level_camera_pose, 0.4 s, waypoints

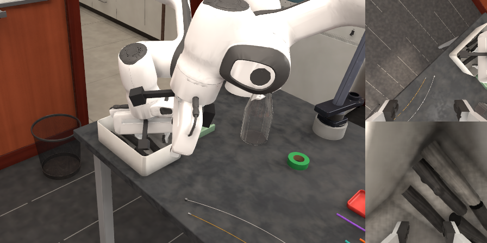R -40 643 894, 19 97 12, -98 18 11, 48. L 15 440 632, -23 97 10, 0 -10 99, 80. Camera 690, 3 54 84, 100 -6 0
R490661473519597512402518511048 L504610408477597510500490599080

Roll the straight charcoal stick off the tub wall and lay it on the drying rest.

R490666473519598509402518512051
